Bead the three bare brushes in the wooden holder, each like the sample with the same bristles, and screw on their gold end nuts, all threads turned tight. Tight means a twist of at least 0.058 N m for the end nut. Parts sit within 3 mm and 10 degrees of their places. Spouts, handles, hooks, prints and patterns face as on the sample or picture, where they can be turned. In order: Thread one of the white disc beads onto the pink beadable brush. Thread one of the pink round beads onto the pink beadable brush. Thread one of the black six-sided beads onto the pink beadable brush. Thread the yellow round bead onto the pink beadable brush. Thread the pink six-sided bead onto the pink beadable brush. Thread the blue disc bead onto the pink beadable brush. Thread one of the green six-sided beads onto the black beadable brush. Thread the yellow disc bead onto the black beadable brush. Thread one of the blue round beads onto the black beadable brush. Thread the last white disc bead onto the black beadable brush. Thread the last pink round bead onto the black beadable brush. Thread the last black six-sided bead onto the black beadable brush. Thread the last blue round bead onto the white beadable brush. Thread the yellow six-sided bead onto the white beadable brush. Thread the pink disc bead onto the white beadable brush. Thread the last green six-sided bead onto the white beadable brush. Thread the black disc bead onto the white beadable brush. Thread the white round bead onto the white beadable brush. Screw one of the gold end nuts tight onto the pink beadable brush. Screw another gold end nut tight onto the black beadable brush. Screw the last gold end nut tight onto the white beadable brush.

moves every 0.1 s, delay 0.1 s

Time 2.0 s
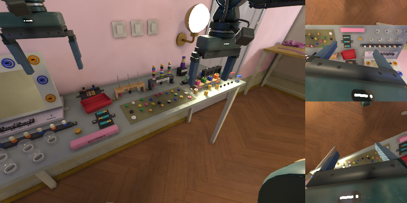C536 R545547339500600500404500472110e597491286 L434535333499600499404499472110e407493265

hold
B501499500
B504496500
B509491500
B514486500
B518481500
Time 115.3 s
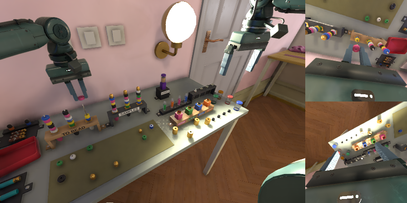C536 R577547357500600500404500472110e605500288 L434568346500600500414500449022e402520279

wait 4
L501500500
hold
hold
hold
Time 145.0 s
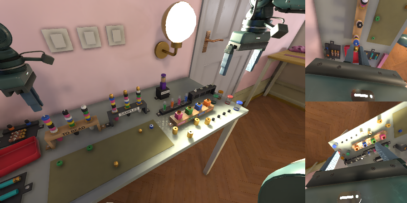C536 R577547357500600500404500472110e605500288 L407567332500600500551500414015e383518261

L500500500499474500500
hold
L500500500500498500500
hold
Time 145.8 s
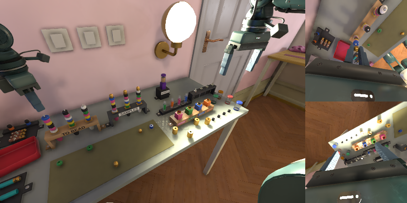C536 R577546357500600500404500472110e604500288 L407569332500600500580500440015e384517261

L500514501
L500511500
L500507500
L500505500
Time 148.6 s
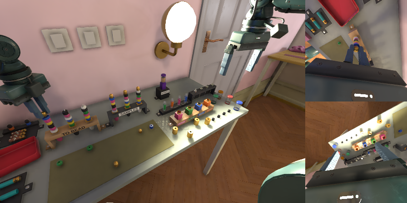C536 R577547357500600500404500472110e604500288 L407575332500600499531501595015e381529262

L500503501501559500500
L500502501500559500500
L500502501500559501500e500502500
L501502500500559501500
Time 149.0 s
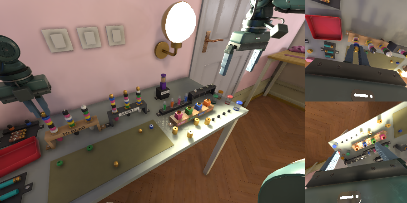C536 R577547357500600500404500472110e604500288 L407575332500600500595500532015e381530262

L501502500500556500500
L500502500500536500500
L500502500500515500500
hold
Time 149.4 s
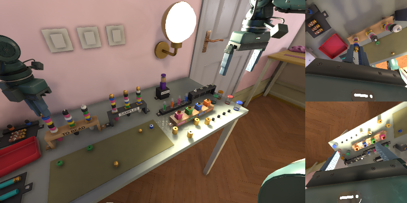C536 R577547357500600500404500472110e604500288 L407575332500600500598500480015e381531263

hold
L500502501500500500510
L500502501500500500508
hold
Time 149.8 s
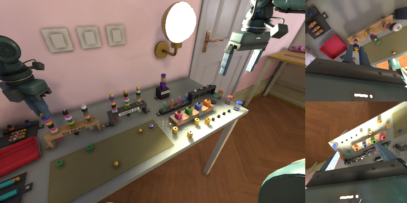C536 R577547357500600500404500472110e605500288 L407575332500600500598500479024e381531262

L500500500
L500500500500496500500
L500500500500477500500e500496499
L500499500500456500500
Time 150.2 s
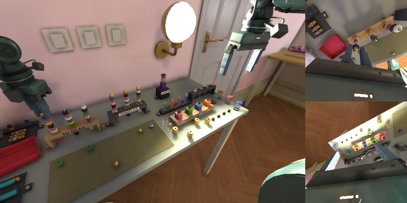C536 R577546357500600500404500472110e605500288 L407576332500600500599500484023e381531263

L500499500500444499500
L500499499500442499500e500496499
L500499499500441499500
L500498500500441500500
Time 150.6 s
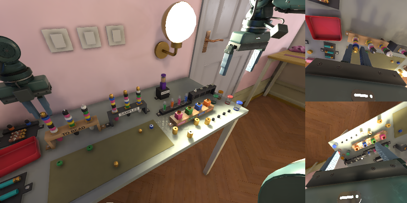C536 R577547357500600500404500472110e605500288 L407575332500600500575500566023e381529262

L500500500499441500500e501496500
L500500500499442500500
L500500500500442500500
L500500500500441499500e500497499
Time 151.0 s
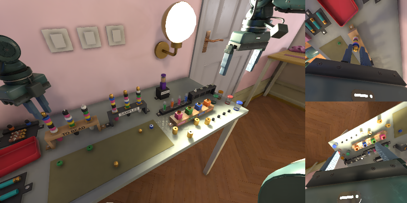C536 R577547357500600500404500472110e604500288 L407575332500600500511500599023e381528262

L500500500500442499500
L500499500500442499500
L500500500500441500500e501495500
L500501500500441500500
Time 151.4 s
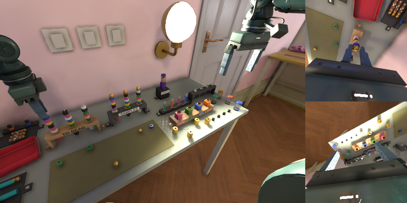C536 R577547357500600500404500472110e604500288 L407575332500600500434500575023e381527262

L501500500500441500500
L500500500500442499500
L500500500500442499500e501495500
L500500500500442499500
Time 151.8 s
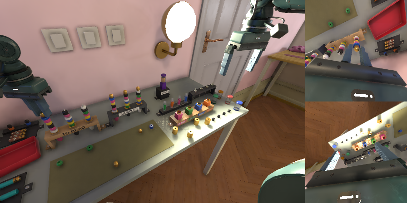C536 R577546357500600500404500472110e605500288 L407575332500600500400500501023e381526261

L500499500500441499500
L500500500499441499500e501496500
L500500500499441499500
L501500500500442500500
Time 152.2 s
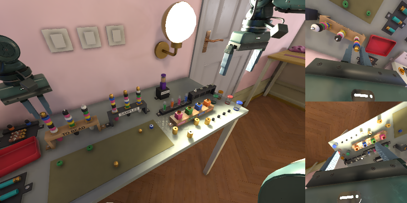C536 R577547357500600500404500472110e605500288 L407575332500600500432500426023e382524261

L500500500500442500500e501494498
L499500500500442500500
L500499500500441500500
L500500500500441499500e501495499
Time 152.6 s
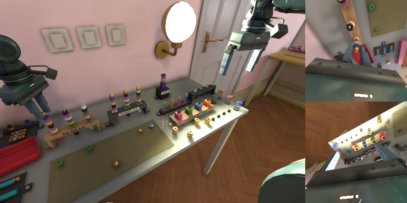C536 R577547357500600500404500472110e604500288 L407575332500600500509500400023e382522261

L500500500500442499500
L500500500500446500500
L500500500500465500500
L500500500500486500500
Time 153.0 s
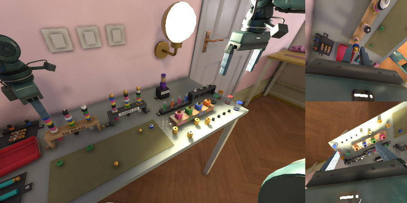C536 R577546357500600500404500472110e605500288 L407575332500600500577500436023e383520261

hold
hold
L500500500500500500477
hold
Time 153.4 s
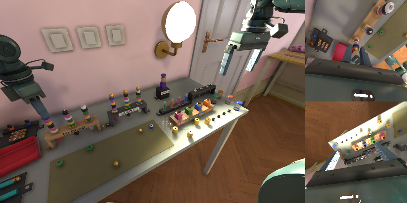C536 R577546357500600500404500472110e604500288 L407575332500600500580500440023e383520261

hold
hold
hold
hold
L500500500500524500500e500500500
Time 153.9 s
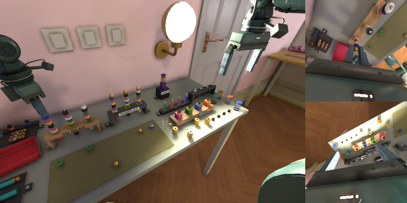C536 R577546357500600500404500472110e604500288 L407575332500600500580500440016e383520261

L500501500500547500500
L500501500500557500500
L500501500501558501500e498504500
L500502500501559501500
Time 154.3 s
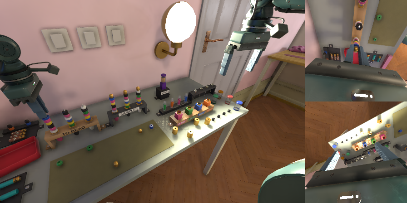C536 R577547357500600500404500472110e605500288 L407575332500600500520500402016e382522261

L500502500501559501500
L499502501500559500500e499505500
L499502501500558500500
L500502501500558500500
